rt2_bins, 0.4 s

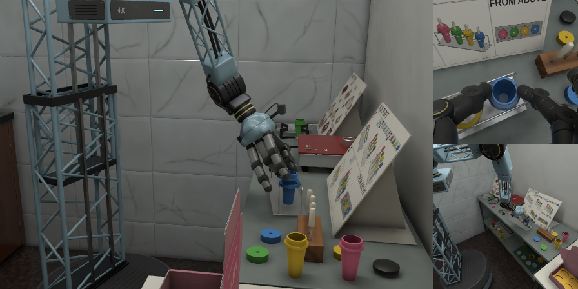R 735 -97 119, 67 -2 -74, 0 -100 2, 35, tips 0 -32 175, 30 95 176, 0 26 178, -30 96 176. Camera 1111 -1269 527, -43 86 -27, 89 45 0

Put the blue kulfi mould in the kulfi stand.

0 128 128 121 128 128 128 221 128 128 128 128 128 128 128 128 128 128 128 128
